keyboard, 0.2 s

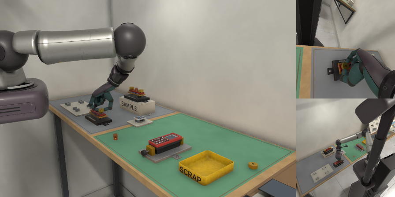R -212 329 1039, 0 100 0, -100 0 2, 11, tips 18 28 107, 18 64 108, 6 45 63, -10 43 56, -22 42 51. Base. Camera 379, 0 25 97, 100 1 0

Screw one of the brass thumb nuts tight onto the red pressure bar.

> f3 x11
